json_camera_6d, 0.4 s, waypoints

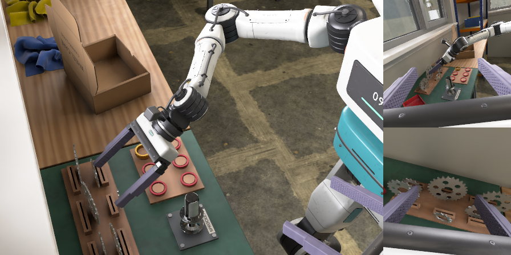R -186 124 1241, -72 68 15, -48 -64 60, 119. L 212 136 930, -71 -41 58, 70 -49 52, 128. Camera 1099, 0 -69 -73
{"right": {"position": [-0.186, 0.124, 1.241], "rotation": [-0.508, -0.359, -0.783, -0.478, -0.639, 0.603], "gripper": 0.119}, "left": {"position": [0.212, 0.136, 0.930], "rotation": [-0.073, -0.772, -0.632, 0.701, -0.490, 0.518], "gripper": 0.128}}

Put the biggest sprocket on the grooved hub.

{"right": {"position": [-0.235, 0.169, 1.253], "rotation": [-0.501, -0.357, -0.789, -0.483, -0.641, 0.597], "gripper": 0.119}, "left": {"position": [0.212, 0.136, 0.930], "rotation": [-0.072, -0.772, -0.632, 0.702, -0.490, 0.518], "gripper": 0.128}}
